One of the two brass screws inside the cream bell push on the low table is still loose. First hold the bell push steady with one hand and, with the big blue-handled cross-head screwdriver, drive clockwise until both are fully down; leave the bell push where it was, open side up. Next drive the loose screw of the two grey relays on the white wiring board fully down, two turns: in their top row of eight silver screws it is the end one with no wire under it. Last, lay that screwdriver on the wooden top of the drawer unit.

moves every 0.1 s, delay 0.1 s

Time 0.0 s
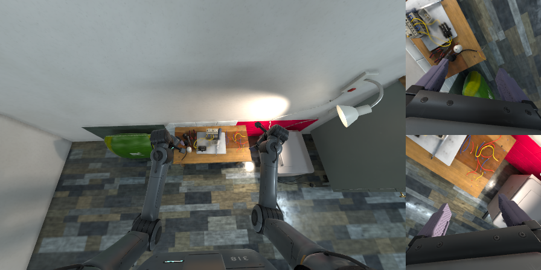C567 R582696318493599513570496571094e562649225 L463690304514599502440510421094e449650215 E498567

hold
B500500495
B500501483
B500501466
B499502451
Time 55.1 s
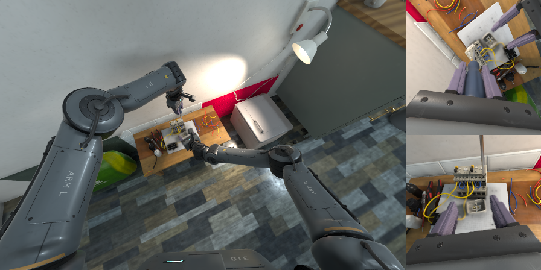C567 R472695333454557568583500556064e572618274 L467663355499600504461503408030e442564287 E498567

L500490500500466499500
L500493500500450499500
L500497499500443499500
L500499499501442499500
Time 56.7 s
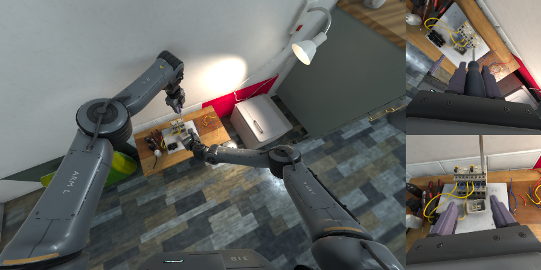C567 R472695333454557568583500556064e572618274 L467659355500600501537499593030e444572287 E498567

L500500500500444499500e496499499
L500499500500445498500
L500499501501444498500e494500501
L499500501501444499500
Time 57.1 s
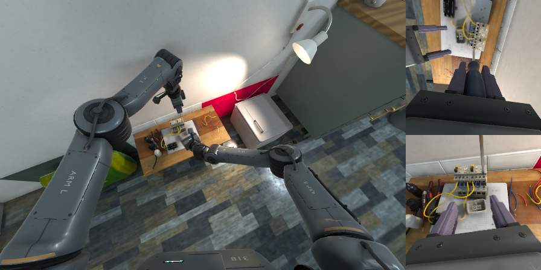C567 R472694333454557568583500556064e572618275 L467658355501600502455499589030e442572287 E498567

L500500500500444499500e498501499
L500501500500445498500e496500499
L500501500501459499500e496497501
L500503500500482500500
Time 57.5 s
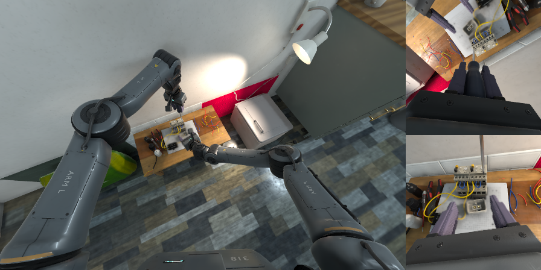C567 R472695333454557568583500556064e572618275 L467659355501600503403500525030e441573287 E498567

L500504501500496500500
L500502500
hold
hold
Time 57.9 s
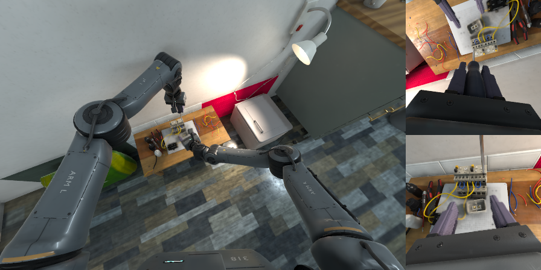C567 R472695333454557568583500556064e572618274 L467661355500600503400500509030e441574287 E498567

L500500501
L500503501
L500506501e502499500
L500507501e502499499
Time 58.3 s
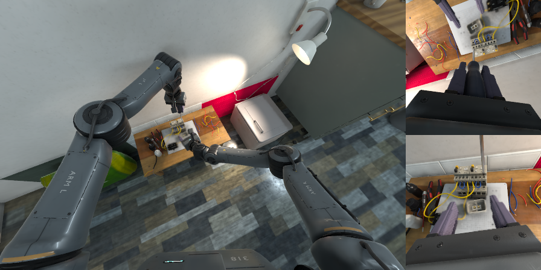C567 R472695333454557568583500556064e572618274 L467661355500600504400500509030e442574287 E498567

L500506501e502500499
L500505500
L500505500
L500507500
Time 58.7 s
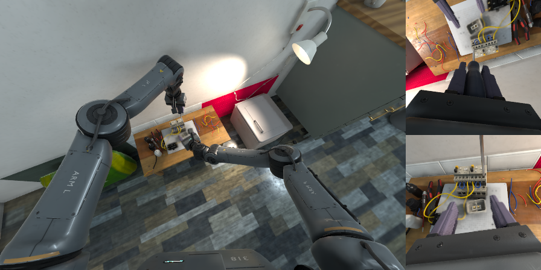C567 R472695334454557568583500556064e572618274 L467663355500600503400500509030e443573287 E498567

L500509500
L500511499501505500500
L500512499501514500500
L500513499501531500500
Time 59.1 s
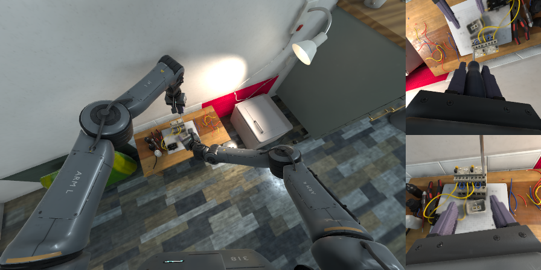C567 R472695334454557568583500556064e572618274 L467663355500600503401500512030e444574287 E498567

L501513498501547501500
L501513498501555502500
L501513497501556502500
L501513497501556501500
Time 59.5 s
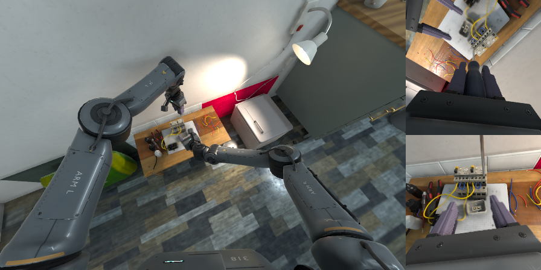C567 R472695334454557568583500556064e572618274 L467663356501600501426500567030e445572287 E498567

L500513497501556501500
L500513497500557501500e504503499
L500513496500557502500e505507499
L500513496501557502500e502507500
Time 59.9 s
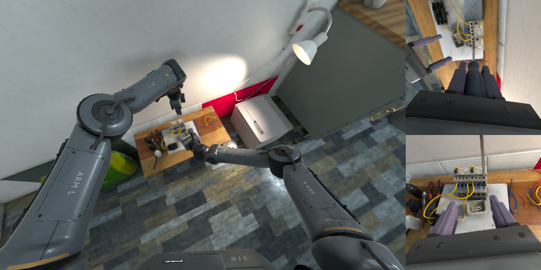C567 R472695334454557568583500556064e572618274 L467663356502600500500500600030e446569287 E498567

L500513496501557502500e502508499
L499513496500557502500e504509498
L499513496500557502500e503507500
L498513496500557502500e501505500
